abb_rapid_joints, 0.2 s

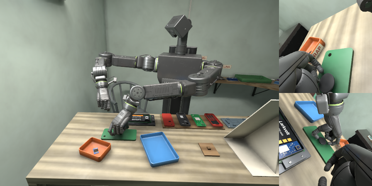R joints 111 75 -112 108 100 -49 -9, 505 -302 62, 0 1 -100, 78 63 0, 6, tips 15 26 90, 15 52 92, 6 37 62, -8 34 55, -18 33 50. L joints 88 -12 -96 54 -115 57 -132, 595 -190 11, 0 0 -100, -89 45 0, 26, tips 13 -13 90, 13 -66 92, 5 -37 62, -8 -34 56, -18 -33 50. Torso joints 671. Base. Camera 1083 74 441, -87 -30 -38, -34 94 2
T_ROB_R: MoveAbsJ [110.8,75.2,-112.4,108.3,99.7,-49.2,-9.1], vmax, fine, tool0;
T_ROB_R: g_MoveTo 5.8;
T_ROB_R: Set_thumb [15.0,26.2,90.3];
T_ROB_R: Set_index [15.2,52.3,91.9];
T_ROB_R: Set_middle [5.5,36.9,62.2];
T_ROB_R: Set_ring [-8.1,33.6,55.5];
T_ROB_R: Set_little [-17.7,32.7,50.0];
T_ROB_L: MoveAbsJ [87.6,-11.7,-95.6,53.8,-115.5,56.7,-132.2], vmax, fine, tool0;
T_ROB_L: g_MoveTo 26.2;
T_ROB_L: Set_thumb [13.2,-12.7,90.5];
T_ROB_L: Set_index [13.4,-66.4,91.5];
T_ROB_L: Set_middle [5.3,-36.8,62.3];
T_ROB_L: Set_ring [-8.5,-33.7,55.7];
T_ROB_L: Set_little [-18.4,-32.9,49.8];
Set_torso [671.3];
Set_base [0.0,0.0,0.0];

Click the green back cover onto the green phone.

T_ROB_R: g_MoveTo 5.9;
T_ROB_R: Set_thumb [15.0,26.3,90.3];
T_ROB_R: Set_index [15.2,51.5,92.0];
T_ROB_R: Set_middle [5.5,36.8,61.4];
T_ROB_R: Set_ring [-8.1,34.4,55.1];
T_ROB_R: Set_little [-17.5,32.6,49.7];
T_ROB_L: MoveAbsJ [87.3,-11.7,-95.9,53.7,-115.7,56.4,-132.0], vmax, fine, tool0;
T_ROB_L: g_MoveTo 26.3;
T_ROB_L: Set_thumb [13.2,-12.0,90.8];
T_ROB_L: Set_index [14.1,-66.3,91.4];
T_ROB_L: Set_middle [5.3,-36.6,61.7];
T_ROB_L: Set_ring [-8.5,-34.1,55.0];
T_ROB_L: Set_little [-18.0,-32.8,49.0];
Set_base [0.0,-0.1,0.0];
